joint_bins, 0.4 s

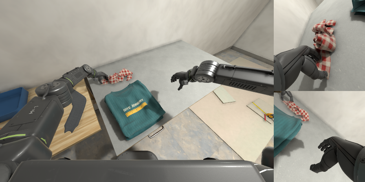R joints 108 67 -119 119 64 -47 46, 504 -240 972, 0 0 -100, 95 31 0, 56, tips 12 5 104, 17 74 105, 3 73 105, -10 73 103, -23 75 92. L joints 70 27 -91 28 122 -42 -53, 688 284 814, 1 0 -100, -81 58 0, 43, tips 13 -12 104, 17 -67 105, 3 -67 105, -10 -68 102, -23 -69 91. Torso joints 728. Base. Head 0 52. Camera 129 -1 1391, 61 0 -79, 0 -100 0

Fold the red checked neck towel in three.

128 128 128 127 128 128 128 177 128 128 128 128 128 128 128 128 128 128 128 128 128 128 128 128 126 129 124 129 127 126 123 128 126 128 128 130 128 127 130 128 128 130 128 128 131 128 128 128 128 128 128 128
